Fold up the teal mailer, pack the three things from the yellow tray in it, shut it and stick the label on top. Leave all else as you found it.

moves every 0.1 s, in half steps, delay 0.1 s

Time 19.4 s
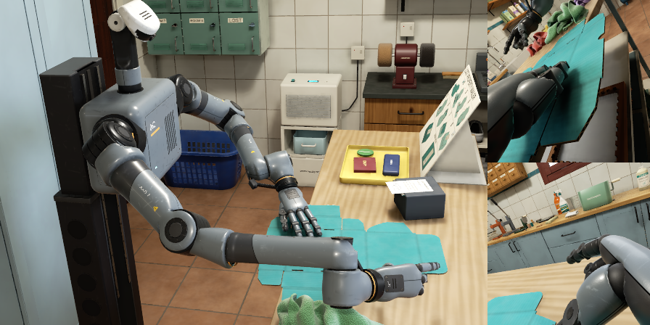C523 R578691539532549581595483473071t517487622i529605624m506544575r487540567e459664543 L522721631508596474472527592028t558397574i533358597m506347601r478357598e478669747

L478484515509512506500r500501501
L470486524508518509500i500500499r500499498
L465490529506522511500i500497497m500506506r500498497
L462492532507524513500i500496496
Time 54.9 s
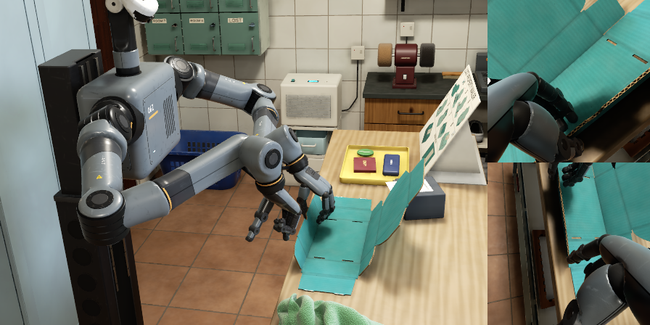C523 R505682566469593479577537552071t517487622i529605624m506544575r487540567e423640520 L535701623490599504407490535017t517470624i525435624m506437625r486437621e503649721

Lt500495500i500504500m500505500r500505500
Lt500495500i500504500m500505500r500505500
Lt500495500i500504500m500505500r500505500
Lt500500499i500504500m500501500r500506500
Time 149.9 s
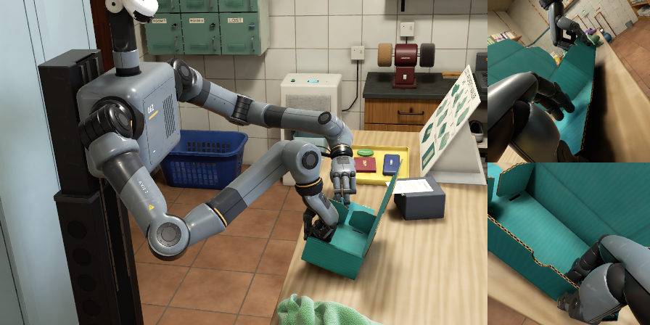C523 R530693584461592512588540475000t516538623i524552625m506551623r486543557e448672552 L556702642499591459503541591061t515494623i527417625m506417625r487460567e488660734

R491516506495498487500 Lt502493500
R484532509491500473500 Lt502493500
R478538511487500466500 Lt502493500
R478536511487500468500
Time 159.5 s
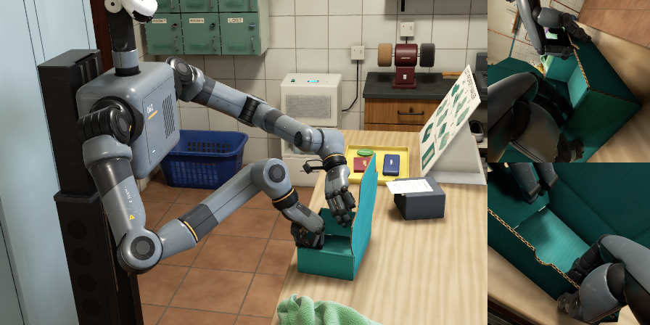C523 R526702586488599503596512473000t516538623i524552625m506551622r486543557e432678549 L556699613539587471532516593026t517472623i526428624m506430624r487460563e498657722

L502510500515500495500i500503500m500502500
L502508502509500496500t500497500
L503506504506500499500t500496499i500504500m500502500
L505506505504500499500t501495499i500504500m500503500
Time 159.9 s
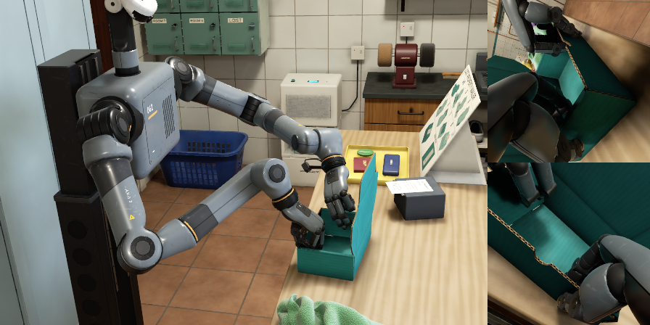C523 R526702586488599503596512473000t516538623i524552624m506550622r486543557e432678549 L556700613543588479533506594024t517471623i526430624m506432624r487460563e499656720

L505506505504500499500t501494498i500505499
L505504507504500499500t501494499i500506499m500503499r500499499
L505504507t501494499i500507499m500504499
L505502505504500499500t501494499m500505499
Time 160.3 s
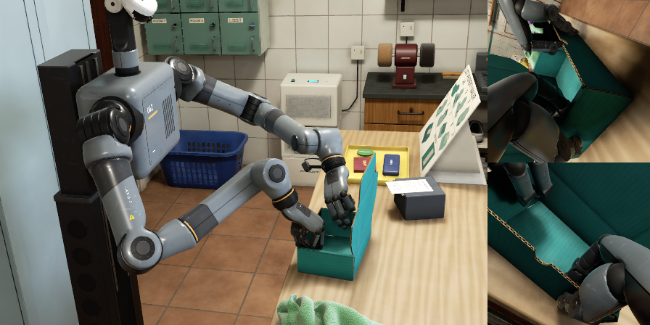C523 R526702586488599503596513473000t516538623i524552624m506550622r486543557e432678549 L556701614543588482533504594017t517467622i525432624m506434624r487460563e500655721

L505502505t500494498i499508498m500506498r500500499
L505504505t500492498i499509498m500507498
Lt500491498i499510498r500500499
Lm500507498r500500499
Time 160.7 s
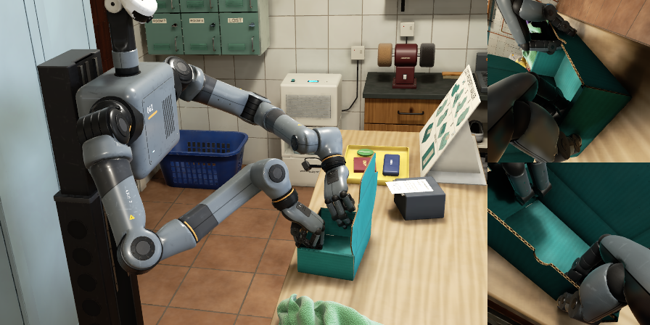C523 R526702586488599503596513473000t516538623i524552624m506550622r486543557e432678550 L556701615544588483533502594015t517465622i525432624m506435624r487459562e500655721

Lt501490496i499510497m500507497
Lt501489496i499511497m500508497
Lt502488496r500500499
Lt502487496i499511497m500509497
Lt502486495i499512496
Lt502485494m500510496
L505502503
L504500501t502483494i499513496r500499499
L504498499
L504496499t502481493i499514496m500511495r500499499
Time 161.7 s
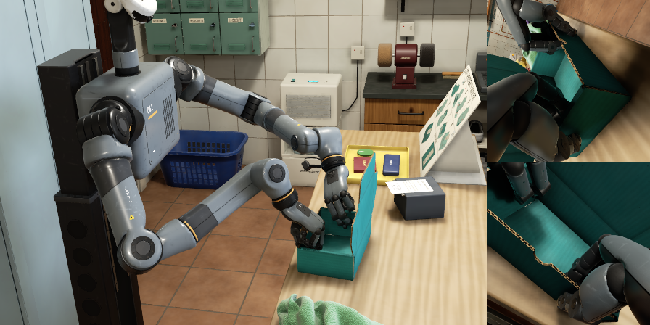C523 R526702586488599503596513473000t516538623i524552624m506550622r486543557e432678550 L556701615544588483533502594013t517465622i525434624m506436624r487459560e500655721

L504496499t502479492i499516496m500513495r500500499
Lt503478491i499516495
hold
L505498497t503476490i499517494m500514494r500500499
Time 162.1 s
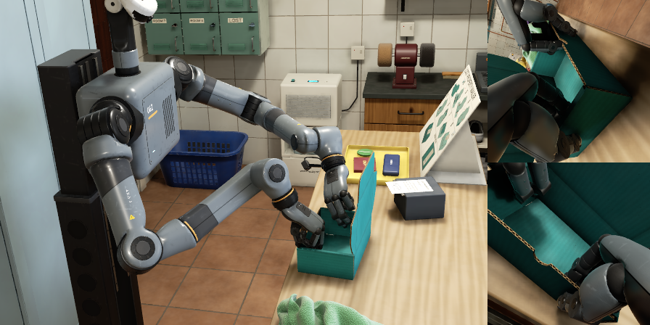C523 R526702586488599503596513473000t516538623i524552624m506550622r486543557e432678550 L556700615544588483533502594013t517465622i525434625m506436624r487458559e500655721

Lt503475489
Lt503473488i499518494m500515493r500499499
L504498499
Lt503471487m500516493
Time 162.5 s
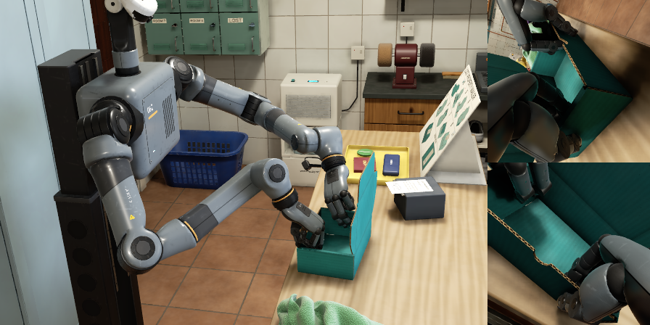C523 R526702586488599503596513473000t516538623i524552624m506550622r486543557e432678550 L556700615544588483533502594012t517465622i525435624m506437624r487458558e500655720

hold
L504500499t503473488i499516494m500514493r500500499
L502506500t502480492i499511496m500510495
L502512498t501487496i500507498m500506498
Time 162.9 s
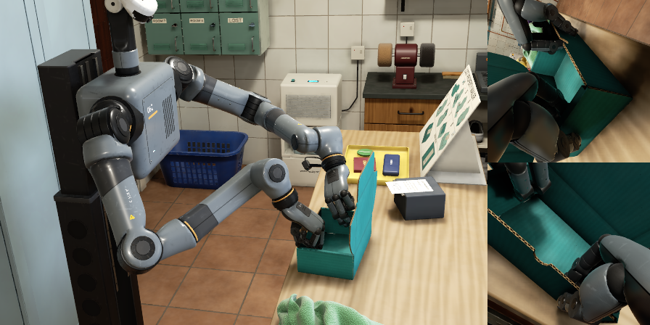C523 R526702586488599503596512473000t516538623i524552624m506550622r486543557e432678550 L557700615544588483533502595008t517464622i525438624m506439623r486457557e500655720

L500516498t501488496
L500518498t501487495m500506498
L500524498t502485494i500506498m500507497
L500530498t502483494i500507498m500508497
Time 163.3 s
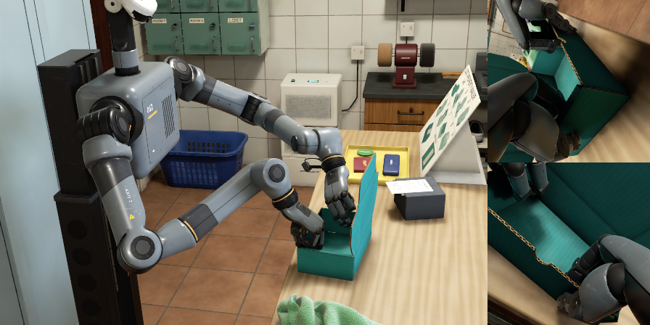C523 R526702586488599503596512473000t516538623i524552625m506551622r486543557e432678550 L557701615545588483532502595007t516463622i525440623m506440623r486457556e500655720

L502532498
L502534500t504482493m500506498
R498520498 L502536500
L502536500
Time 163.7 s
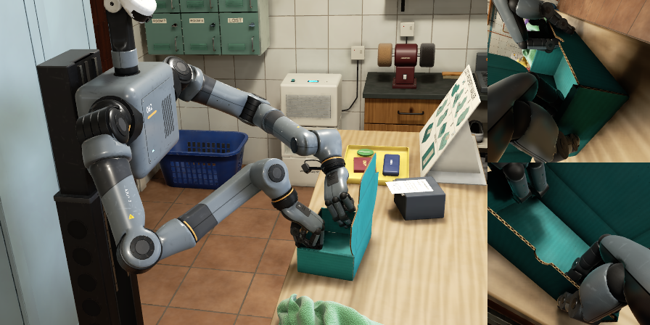C523 R526702586488599503596512473000t516538623i524552625m506551623r486543557e432678550 L557702615545587482532503595006t515464622i525441623m506440622r486457556e499656720

hold
hold
L504510499502500502500t505478491i499508497m500508497
L500514500503500504500t506472487i499512495m500511495
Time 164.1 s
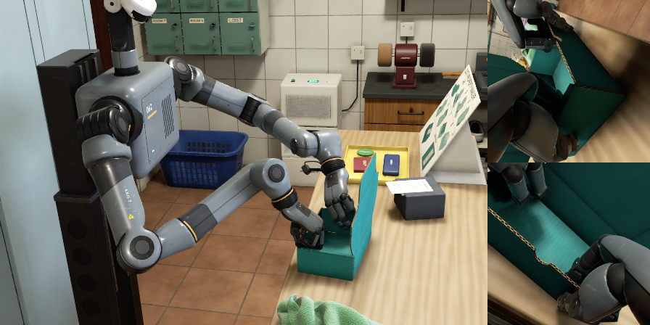C523 R526702586488599503596512473000t516538623i524552625m506551622r486543557e432678549 L557702615545587482533503595007t514463622i525440623m506440622r486457556e499656720

L500510500t506472487m500512495
L498504500t507471486i499513495m500513495
L500500498t507473487
hold
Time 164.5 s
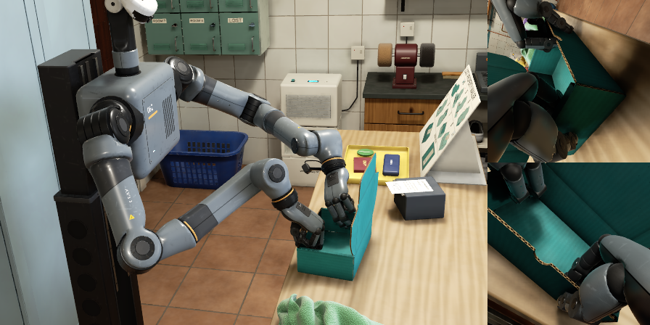C523 R526702586488599503596513473000t516538623i524552625m506551622r486543557e432678549 L557702615544588483532502595003t514461621i525442623m506440623r486457556e499656720

R498520498 L500502498
Lt507475489i499511496
hold
Lt507473487i499513495m500514493
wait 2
L500506498t507476489i499511496m500513494
L500512498t506478490i499510496m500512494
L500516498t506480492i499509497m500511495
L500522498502500502500t506481492i499508497m500510495
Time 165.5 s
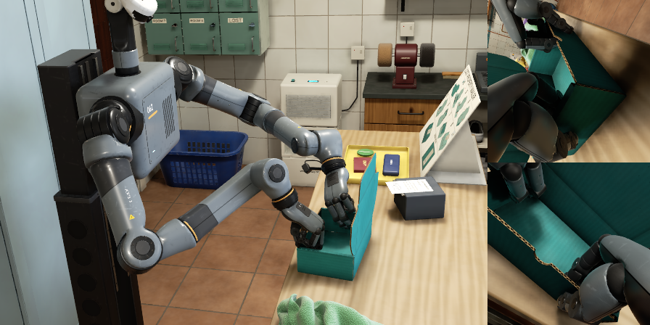C523 R526702586488599503596513473000t516538623i524552625m506551622r486543557e432678549 L557702615544588483533502595003t514461621i525442623m506440623r486457556e499656720

Rt505532484 L500528498
L500532500t506482493i499507497m500509496
L500536500m500507497
L500538500t506482493
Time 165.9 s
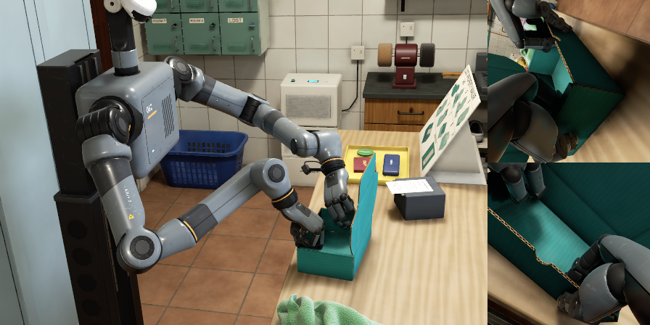C523 R526702586488599503596512473000t516538623i524552625m506551622r486543557e432678549 L557703615545587482533502594004t513462621i525442623m506441622r486457556e499656720

L500538500
L502532500
L500534502
hold
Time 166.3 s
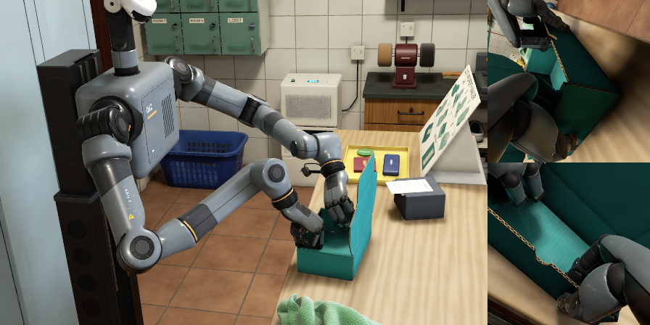C523 R526702586488599503596512473000t516538623i524552625m506551622r486543557e432678549 L556704615545587482533502594004t513462621i524442623m506441622r486457556e499657720

hold
hold
Lt505487496i500504499m500505499
Lt502495499i500501500m500502500
Lt500501500i500499500m500499500
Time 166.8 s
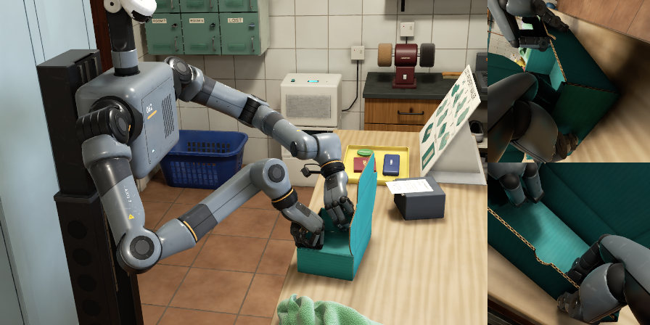C523 R526702586488599503596512473000t516538623i524552625m506551622r486543557e432678549 L556705615546587482533502594004t513462621i525442623m506441622r486457556e499657720

Lt500501500i500499500
Lt500501500i500498500m500498500
L500526502t500501499i500497500m500497500
Lt500501499i500498500
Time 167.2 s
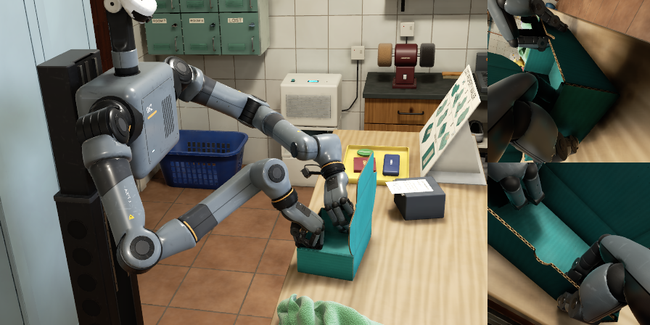C523 R526702586488599503596512473000t516538623i524552625m506551622r486543557e432678549 L556705614545587482533502594008t512465622i525441623m506440622r486457555e499657720

Li500500499m500499500r500500502
L501524504t501500500i500501500m500501500
R498520500 Lr500500503
hold
hold
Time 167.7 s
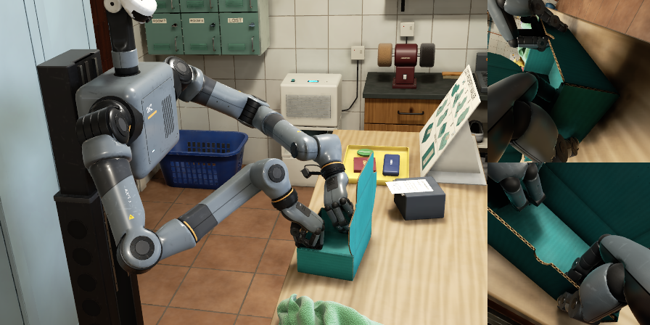C523 R526702586488599503596512473000t516538623i524552625m506551622r486543557e432678550 L556705614545587482533502594011t513467621i525440623m506439622r486457555e499657720

hold
Lr500501503
hold
Lr500501504
R498520498
L502524502t500502500i500498500m500498500r500500504
L502522502t501509501i501492501m500493501r500501508
L502518500t502510502i501491502m500492502r500501508
L502514500t503508502i501492502m500493502r500501513
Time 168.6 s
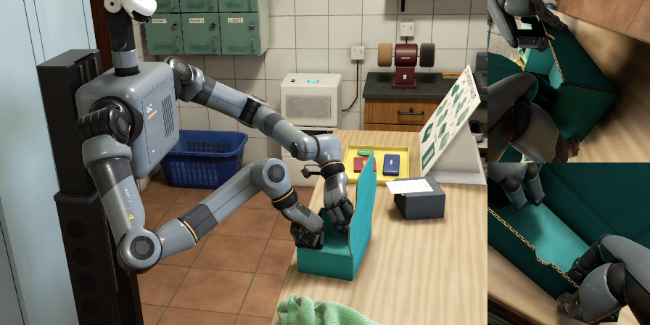C523 R526702586488599503596512473000t516538623i524552625m506551622r486543557e432678549 L556705614545587482533502594015t513469622i525438623m506437622r487458557e499657720

L502512500r500499511
L502510498i500498500r500498511
L502504498t501501500m500499500r500499510
L500480498i500499500r500499509
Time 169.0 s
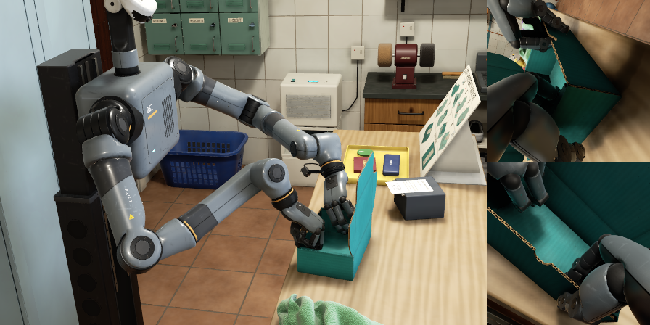C523 R526702586488599503596512473000t516538623i524552625m506551622r486543557e432678549 L556704614545588483533502595030t516477624i526430625m506430624r487459567e499657720

L498452502
R496516499 L497436507501500504500r500501497
R496510499 L495436515501498506500r500501495
R497506496t504531485 L491450526505496515500r500501494
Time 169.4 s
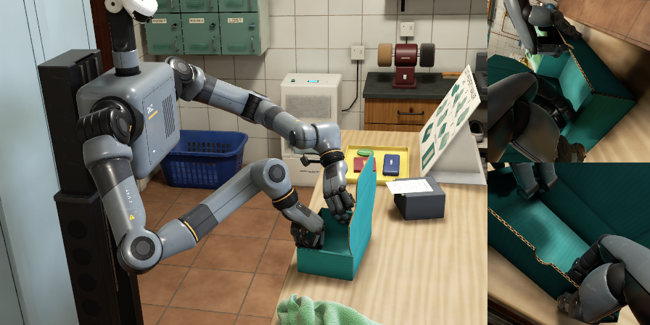C523 R526702586488599503595513473000t516538623i524552625m506551622r486543557e432678549 L555695615544588483533502595031t517477624i526429625m506429624r487459575e500653722

R497502496 L489466539509494523500r500501495
R497500496 L487474547510494529500
L486478552511492533500r500500498
L486480554511492533500
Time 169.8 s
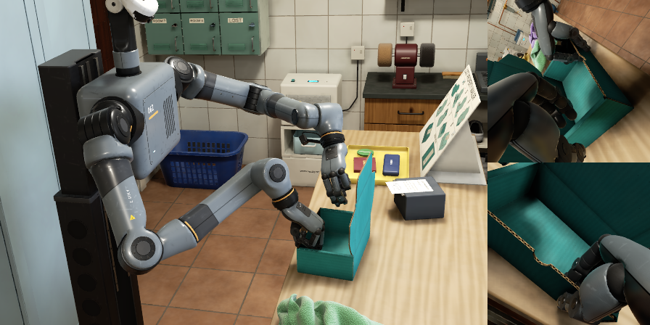C523 R526702585487599503595514473000t516538623i524552625m506551623r486543557e432678549 L552687623530595490529501596031t517477624i526429625m506429624r487460567e501648726

L487480556511492533500
L485482556511492533500
L486482552510492531500
L492490532506494521500
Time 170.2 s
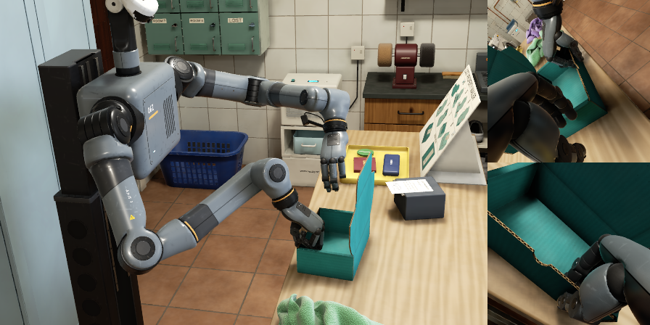C523 R526702585487599503595514473000t516538623i524552625m506551623r486543557e432678549 L548682636507600498523500597031t517477624i526429625m506429624r487460567e501643730

L498498511
hold
hold
hold
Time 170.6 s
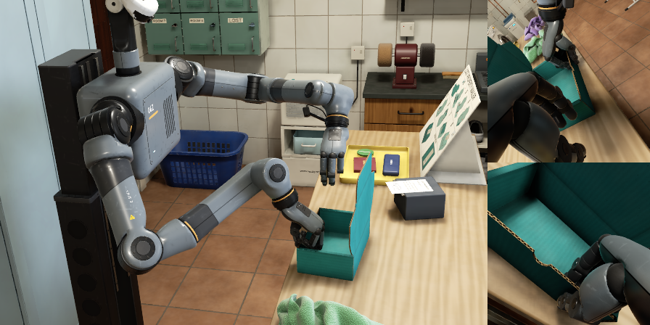C523 R526702585486599503595514473000t516538623i524552625m506551623r486543557e432678549 L547681640498600501520499598031t517477624i526429625m506429624r487460567e501642731

hold
L498500502
R500502502 L496500503
hold
L500500502
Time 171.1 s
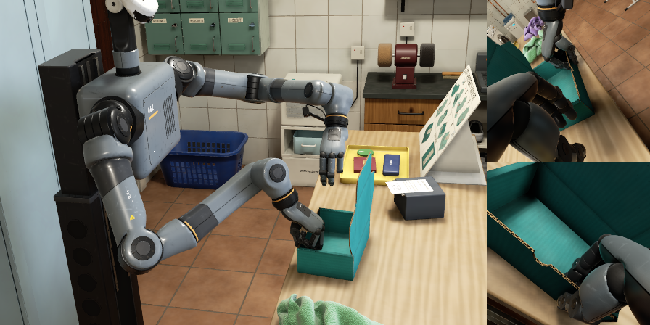C523 R526702585487599503595514473000t516538623i524552625m506551623r486543557e432678549 L547681640498600501520499598031t517477624i526429625m506429624r487460567e501642732

hold
hold
B502500500
B512500500
B524500500
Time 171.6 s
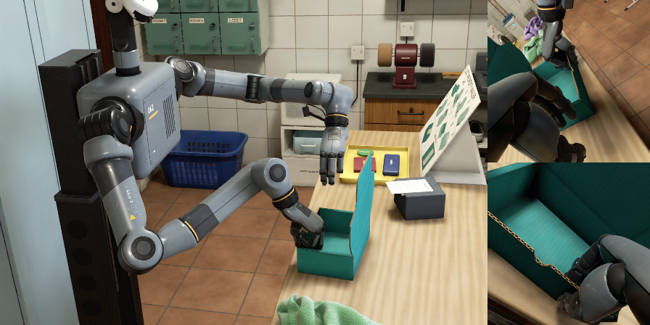C523 R526702585487599503595514473000t516538623i524552625m506551623r486543557e432678549 L547680640498600501520499598031t517477624i526429625m506429624r487460567e501642732

B529500500
B523500500
B511500500
R490500502
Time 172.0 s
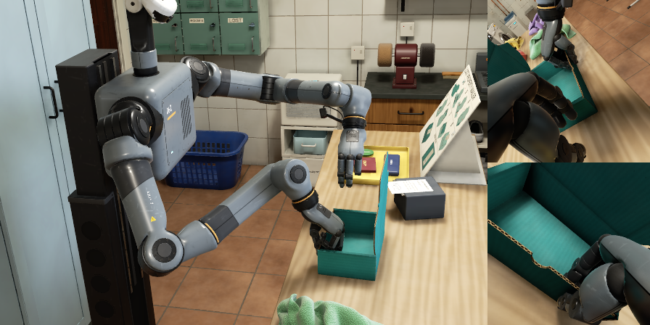C523 R538702582486599503595514473000t516538623i524551624m506551623r486543557e443678547 L559682637497600501520499598031t517477624i526429625m506429624r487460567e511642729

hold
hold
hold
hold
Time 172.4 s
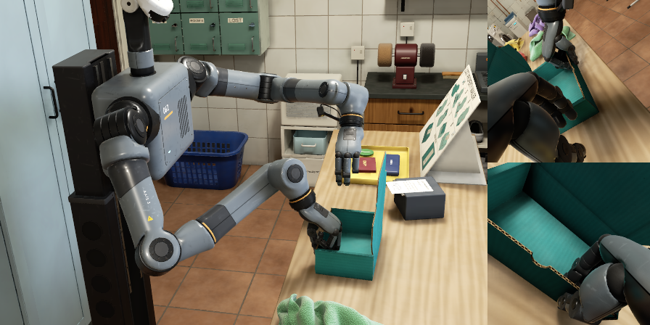C523 R536702583487599503595514473000t516538623i524551624m506551623r486543557e443678547 L557680638498600501520499598031t517477624i526429625m506429624r487460567e512642729

hold
hold
R498498500 Lt500501500i500499500
Lt500510502i501487500m500493501r500500502
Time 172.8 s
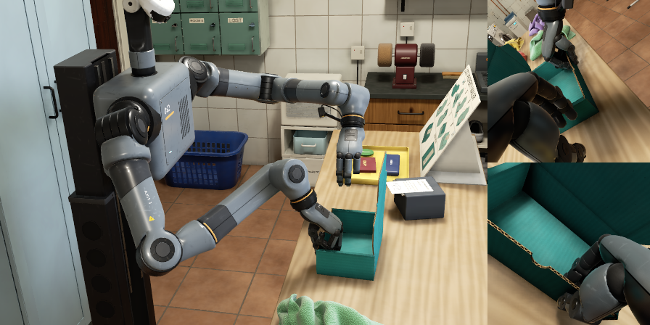C523 R537702583486599503595514473000t515538623i524551624m506551623r486543557e443678547 L557681638498600501520499598031t517477624i526429625m506429624r487460567e512642729

Lt499530500i503471497m500479500r500496520
Rt505532484i499482492m500485492 Lt500548490i505454488m500460494r498466545
Lt500547483i504458486m500449484r494429542
R500500500 Lt501532483i503468484m500462485r493415516
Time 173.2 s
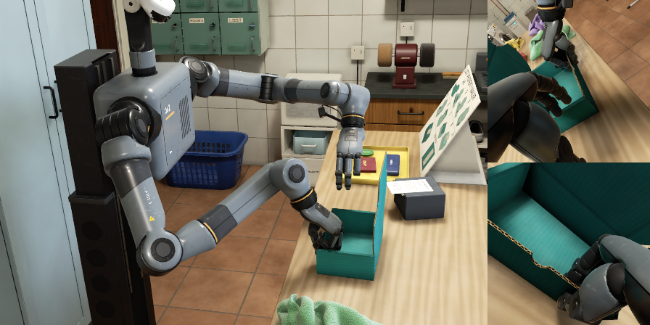C523 R537701583486599503595514473000t516538623i524551625m506551623r486543557e443678547 L558681637498600501520499598096t516513621i529393619m506401623r486446601e512642729

hold
Lm500492494
Lm500496497r499491495
hold
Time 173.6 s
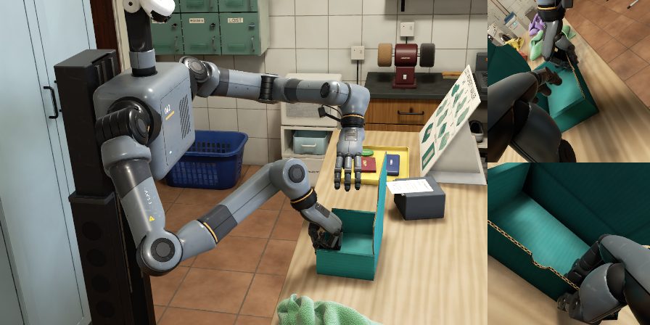C523 R537701583486599503595514473000t515538623i524551625m506551623r486543557e443678547 L558681637498600501520499598096t518526616i532370607m506371609r480372605e512642729

hold
Lt500503497
hold
Rt503520492i499489495m500491494 L505500515t500495503i499506505m500504504r501505504
Rt500504499i500498499m500498499 L517498554t500492508i499511509m500510509r501511509
R500498500t500499500i500501500m500501500 L527496586498498500500t500488509i498513510m500512510r501513510
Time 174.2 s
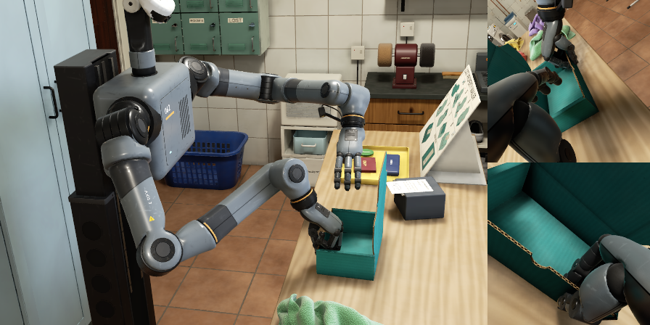C523 R537701583486599503595514473000t516537623i524551625m506551623r486543557e443678547 L558681639498600501520499598096t517536607i532371607m506369608r480370605e511641730

R500496502t500499500i500502500m500502500 L529496596498498500500t500487508i499513509m500513509r501512509
R500496502t500499500i500502500m500502500 L531496596t500496503i500502501m500501500r501505504
Rt500498500i500502500m500502500 L531496596500498500500t500504499i500501501m500502501r500501501
R500486498t500493500i501511500m500508501r500499503 L531498594500498500500t500501499i500502501m500503502r500503501
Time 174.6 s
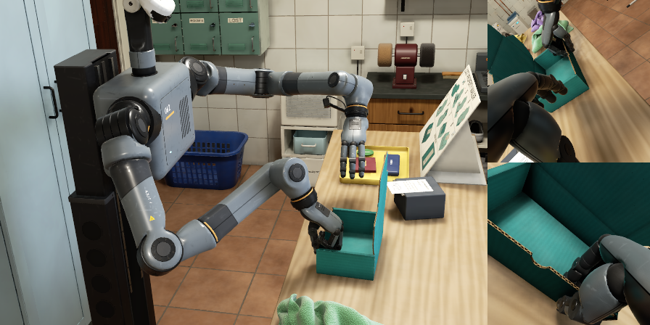C523 R537701583486599503595514473002t516535623i524553625m506553623r486543557e443678547 L565680658498600500519500598096t517523617i530385618m506383619r481384616e506639738

R500456500500496500500t501488500i501513500m500514501r500499505 L531498594500498498500i500504503e484484524
R500434498502492500500t501488500i501515500m500515501r500499505 L531502594t500496500e484482522
R500428492504492499500t501493500m500511500r500499505 L533510595500498500500t500497501r500501501
R497438476506494499500r500499505 L533518591498498500500
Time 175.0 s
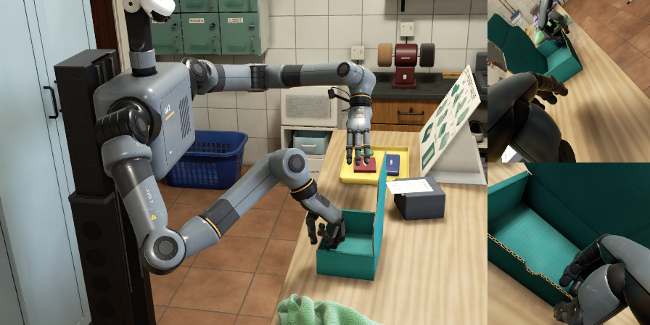C523 R537693583487599503596514476025t516525623i525566625m506566624r487542561e446676546 L572680679499600499518501598096t517523617i530387619m506385620r481386617e502636744

R496452448510494498500m500502500r500499504 L532522589
R493464422514494497500 L533524591500498500500
R492474408517496495500 L532526587
R490484400518500490500r500500501 L529534586500498500500
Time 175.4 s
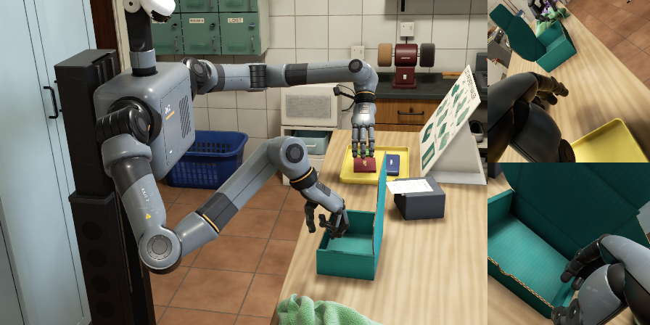C523 R536682572488599509597514482032t517522623i526571625m506571624r487540566e444674542 L579684699499600497516503599096t517520618i530387620m506386620r481386617e501636744

R490494398517508484500 L524548579
R487500396516514480500 L518558570
R487504396516518480500 L513566556
R489506413515516483500 L509558537
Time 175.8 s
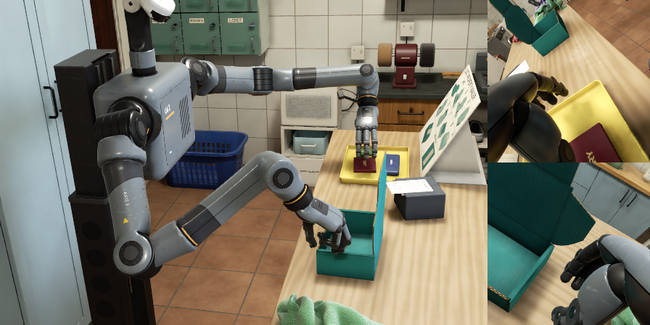C523 R534680551499597523598506479032t517522623i526571625m506571624r487540567e431675539 L584694717499600496516504599096t517520618i530387620m506386620r481386617e506638739

R495504454508510490500 L505532515
R498500488
hold
R500500502 L498500502
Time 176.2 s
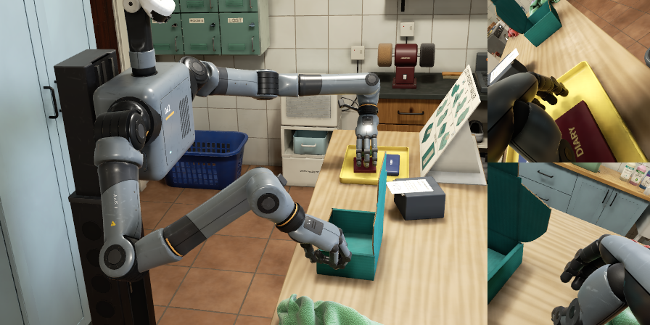C523 R533680539509595530596500472032t517522623i526571625m506571624r487540567e425676540 L586702721499600497516504599096t517520618i530387620m506386620r481387617e509640734

L498504500
L500512500
L500520500
L500524500500498500500
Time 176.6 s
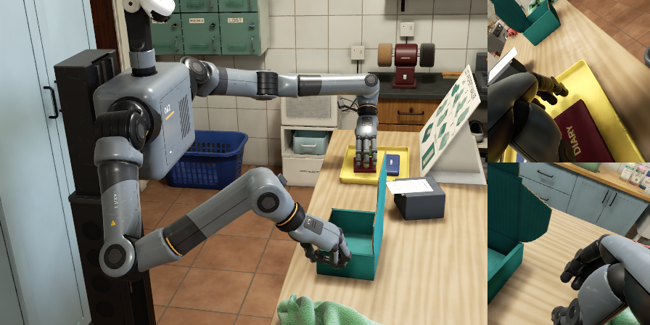C523 R533680539509595530596500471032t517522623i526571625m506571624r487540567e426676540 L586703722499600497516503599096t517520618i530387620m506386620r481387617e508640734

L500522502
hold
L498510502500500500500t499497501
L498510502
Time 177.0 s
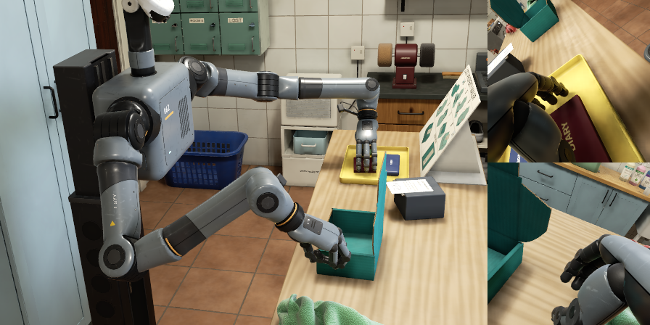C523 R533680539509595530596500471032t517522623i526571625m506571624r487540567e426676540 L586706722500600498515502599096t517523617i530387620m506386620r481387617e509641733

Lt500496502i499505503m500504503r500504503
Lt500491505i499510505m500510504r501510504
Lt500489505i499513504m500512503r501512503
Lt500491504i499506502m500511501r501507501
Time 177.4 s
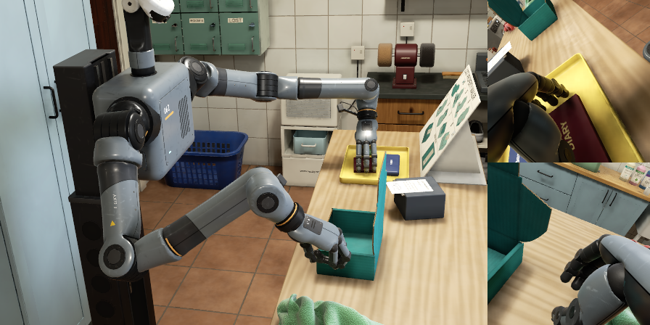C523 R533680539509595530596500471032t517522623i526571625m506571624r487540567e426676540 L586706722500600499515501599096t517522618i529391622m506389623r482390620e508641734

Lt500492503i500498499m500504500r500504500
Lt500490504m500503501r500503500
hold
Li500497499
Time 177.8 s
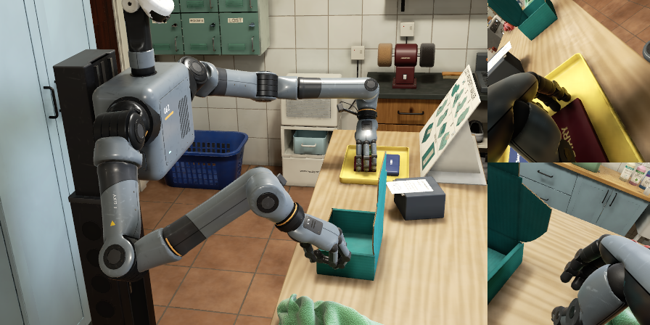C523 R533680539509595530596500472032t517522623i526571625m506571624r487540567e426676540 L586706722500600499515501599096t517519619i529395623m506399624r483399621e508641734

Lt500490503m500501500
Li500501500
Lt500488504i500503501m500502500
R502500502
